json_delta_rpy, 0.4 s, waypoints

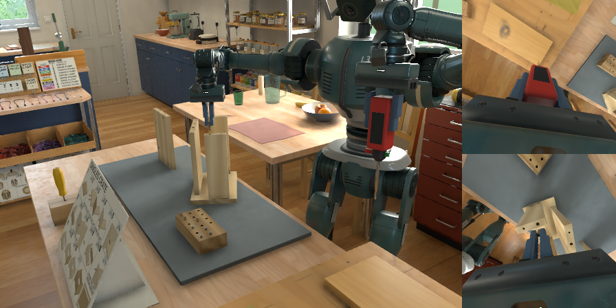R 354 -378 315, 0 -1 -100, 57 -82 0, 6. L 503 269 460, 14 4 -99, -4 -100 -4, 42. Base. Camera 1319 598 737, -69 -63 -37, -66 75 -5

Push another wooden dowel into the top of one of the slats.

{"right": {"position": {"x": 6.1, "y": 4.9, "z": -6.9}, "grip": 0.00}, "left": {"position": {"x": -0.4, "y": 0.0, "z": 0.8}, "grip": 0.29}, "base": {"forward": -0.1, "left": 0.0, "turn_left": 0.0}}
